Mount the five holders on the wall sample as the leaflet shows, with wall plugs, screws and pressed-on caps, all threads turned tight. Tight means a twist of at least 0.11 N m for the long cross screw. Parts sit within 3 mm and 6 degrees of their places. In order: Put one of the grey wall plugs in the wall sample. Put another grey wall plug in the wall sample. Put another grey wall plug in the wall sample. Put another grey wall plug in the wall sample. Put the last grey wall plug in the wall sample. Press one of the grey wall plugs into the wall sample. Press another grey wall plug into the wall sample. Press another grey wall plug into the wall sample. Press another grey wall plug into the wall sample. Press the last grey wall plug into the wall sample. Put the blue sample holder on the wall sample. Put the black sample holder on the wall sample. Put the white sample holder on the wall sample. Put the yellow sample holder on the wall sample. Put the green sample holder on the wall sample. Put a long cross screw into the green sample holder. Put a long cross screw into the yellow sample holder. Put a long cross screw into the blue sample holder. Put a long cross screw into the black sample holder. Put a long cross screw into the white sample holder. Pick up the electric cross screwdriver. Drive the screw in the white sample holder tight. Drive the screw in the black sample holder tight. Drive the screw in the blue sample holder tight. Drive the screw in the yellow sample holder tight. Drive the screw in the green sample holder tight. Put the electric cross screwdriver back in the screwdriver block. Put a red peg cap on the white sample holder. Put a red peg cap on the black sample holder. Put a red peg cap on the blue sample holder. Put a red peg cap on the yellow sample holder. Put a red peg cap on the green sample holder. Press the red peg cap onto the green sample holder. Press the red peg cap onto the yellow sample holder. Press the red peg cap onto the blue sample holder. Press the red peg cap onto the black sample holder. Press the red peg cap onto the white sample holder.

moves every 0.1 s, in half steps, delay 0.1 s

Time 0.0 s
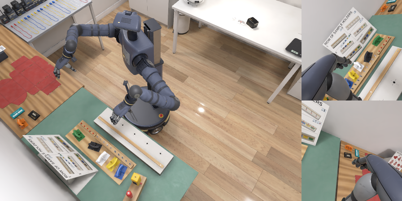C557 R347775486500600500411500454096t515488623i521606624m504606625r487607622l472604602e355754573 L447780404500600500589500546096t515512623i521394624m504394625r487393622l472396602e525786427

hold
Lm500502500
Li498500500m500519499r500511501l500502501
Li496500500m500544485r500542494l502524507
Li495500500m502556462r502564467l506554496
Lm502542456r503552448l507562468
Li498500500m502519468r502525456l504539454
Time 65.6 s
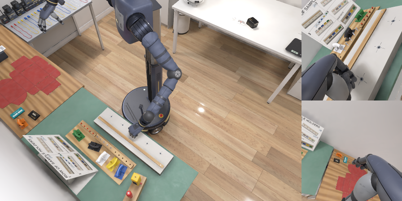C557 R347703516500600500420500439096t515488623i521606624m504606625r487607622l472604602e349685605 L464837400500600500594500535000t521456580i517452624m506456574r490460566l478462560e530757465

L580500434
L578512436
L553522453
L529528477
L512528492
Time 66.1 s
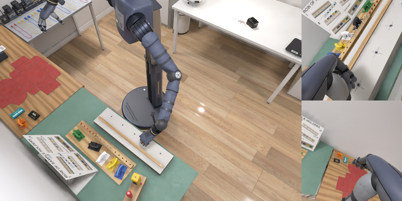C557 R347703516500600500420500439096t515488623i521606624m504606625r487607622l472604602e349685605 L482840385499600500594501535000t521456580i517452624m506456574r490460566l478462560e526757458

L504526500
L500526500
L500528500
L504534502i499496502
L506542504i499495502
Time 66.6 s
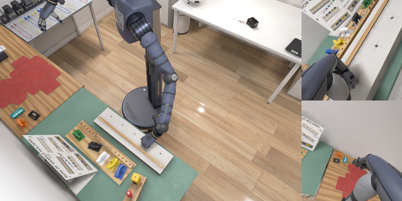C557 R347703517500600500420500439096t515488623i521606624m504606625r487607622l472604602e349684605 L481844384499600499594502535000t521456580i518458622m506456574r490460566l478462560e521759456

L510542506
L514536506i498489504
L516518508i497487505
L516498508i497486506
L510486506i498488505
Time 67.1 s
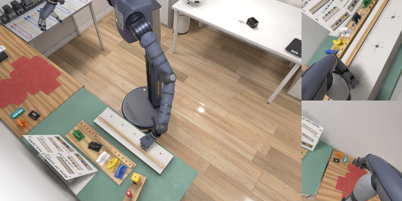C557 R347703517501600500420500439096t515488623i521606624m504606625r487607622l472604602e349685605 L482844385500600499594501535000t521456580i518457622m506456574r490460566l478462560e522759457

L504476502i498490503
L498480500i499497501
Li501503499
Li501504499
hold
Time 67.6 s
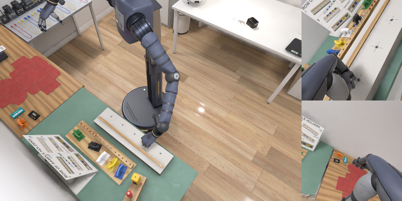C557 R347703516500600500421500439096t515488623i521606624m504606625r487607622l472604602e349685604 L483841385500600500594500535000t521456580i517449625m506456574r490460566l478462560e525757458

L502498498
L510486492500496500500
L522472483500488500500
L545476463500470500500
L567486446500452500500
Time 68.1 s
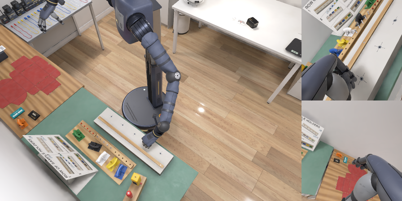C557 R347703516500600500420500439096t515488623i521606624m504606625r487607622l472604602e349685605 L486837382500600500591500542000t521456580i517452625m506456574r490460566l478462560e528755458

L580498438500444500500
L578510438500446500500
L555522453500462500500
L531530475500480498500
L512530490498492498500
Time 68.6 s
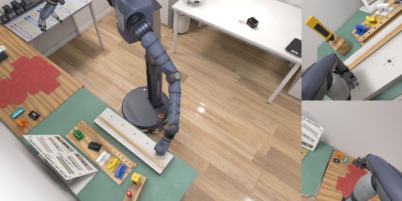C557 R347703516500600500420500439096t515488623i521606624m504606625r487607622l472604602e349685605 L504839368499600500565500576000t521456580i517452625m506456574r490460566l478462560e524755454

L502526498
L500526500
L500528500
L502532504
L504540508
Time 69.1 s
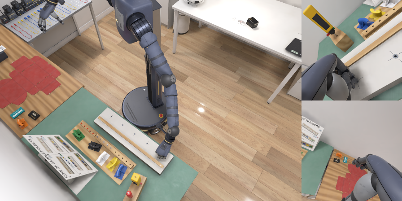C557 R347703517500600500420500439096t515488623i521606624m504606625r487607622l472604602e349684605 L504844366499600498563502577000t521456580i518456623m506456574r490460566l478462560e517757450

L506542510i499495502
L508538512
L510520514
L510500514i498492503
L506486510i498491503
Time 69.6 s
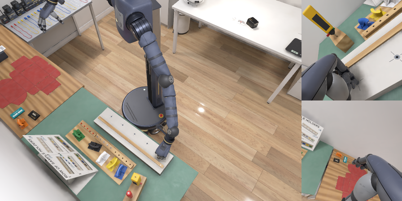C557 R347703517501600500420500439096t515488623i521606624m504606625r487607622l472604602e349685605 L504844366500600499564501577000t521456580i518456623m506456574r490460566l478462560e519757452

L502478506502500500500i498492502
L498480504i499497501
Li500502500
Li500502499
Li500502499
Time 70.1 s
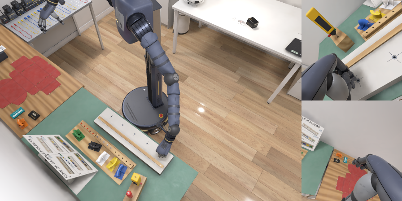C557 R347703517500600500420500439096t515488623i521606624m504606625r487607622l472604602e349685604 L505841367500600500564500577000t521456580i517451625m506456574r490460566l478462560e523756454

Li500501500
hold
hold
hold
L502506500
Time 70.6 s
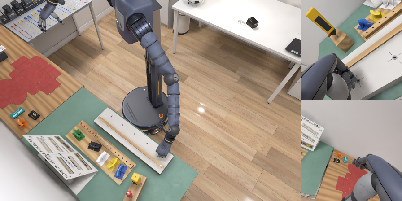C557 R347703516500600500420500439096t515488623i521606624m504606625r487607622l472604602e349685605 L505841367500600500564500577000t521456580i517452625m506456574r490460566l478462560e523756454

L502516498
L500526498
L500532500
L502538504
L506550508
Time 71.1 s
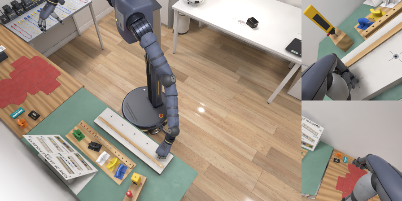C557 R347703517500600500420500439096t515488623i521606624m504606625r487607622l472604602e349684605 L504844366499600499564502577000t521456580i518457623m506456574r490460566l478462560e516757449

L506554512i499494502
L508552516i498490504
L512538518i498489504
L513510520i498488505
L511492520i498487505e553498535
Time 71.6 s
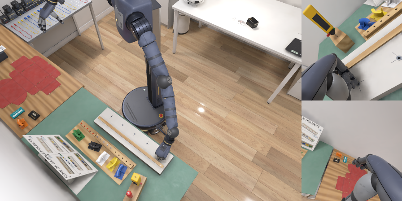C557 R347703517501600500420500439096t515488623i521606624m504606625r487607622l472604602e349685605 L504844365499600499564501577000t521456580i519460621m506456574r490460566l478462560e517757450

L506482512i498490503
L500478504i499494502
Li500502500
L498494502
Li501505499
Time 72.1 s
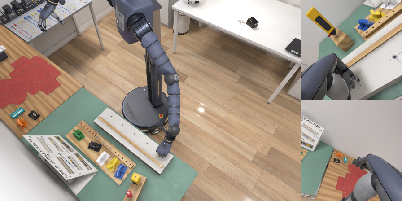C557 R347703516500600500421500439096t515488623i521606624m504606625r487607622l472604602e349684604 L505841367500600500564500577000t521456580i517450625m506456574r490460566l478462560e524755453

hold
L500482500
L494446506500498500500
L480414517500494500500
L463402531500490500500
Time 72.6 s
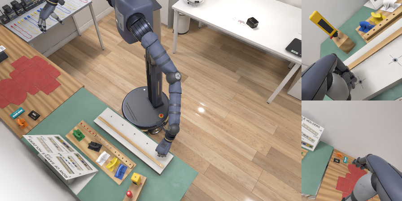C557 R347703516500600500420501439096t515488623i521606624m504606625r487607622l472604602e349684605 L504833368500600500563500578000t521456580i518453624m506456574r490460566l478462560e533749457

L451400541500488502500
L445400541500486502500
L445402541502484500500
L447402539502482500500e519494528
L449402539500482502500
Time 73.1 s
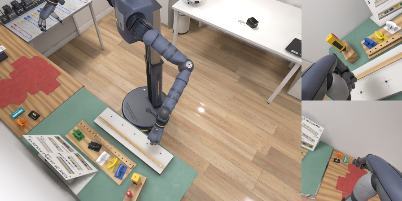C557 R347703516500600500420501439096t515488623i521606624m504606625r487607622l472604602e349685605 L489802380500600500551500586000t521456580i518453624m506456574r490460566l478462560e546739465

L449402541500484502500e500516518
L447402543502486500500e488524508
L447402541502486500500e484516490
L451412537502488500500e489500478
L455426533502490500500
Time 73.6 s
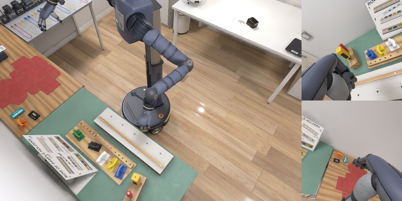C557 R347703516500600500420500439096t515488623i521606624m504606625r487607622l472604602e349685605 L476778390500600499539501592000t521456580i518453624m506456574r490460566l478462560e544742466

L465458525502494500500
L478500515
L490520508
hold
hold
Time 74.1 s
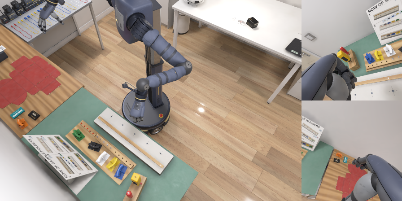C557 R347703516500600500420500439096t515488623i521606624m504606625r487607622l472604602e349685605 L469773395500600500536500593000t521456580i518453624m506456574r490460566l478462560e543743463

L500500502
hold
B500500501
L500500500 B500500504
B500500509
B500500515
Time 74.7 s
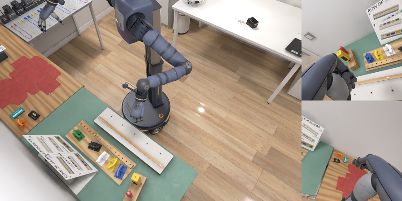C557 R348703515500600500421500438096t515488623i521606624m504606625r487607622l472604602e348685603 L471773395500600500535500594000t521456580i518453624m506456574r490460566l478462560e544743464

B500500520
B500500525
L502500500 B500500529
B500500534
B500500538
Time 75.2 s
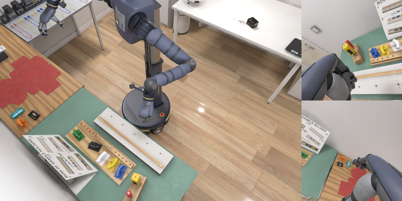C557 R352703503500600500428500431096t515488623i521606624m504606625r487607622l472604602e344685590 L488773396500600500525500597000t521456580i518453624m506456574r490460566l478462560e553743472

R502500498 B500500542
B500500547
L502500500 B500500551
B500500555
L502500500 B500500558
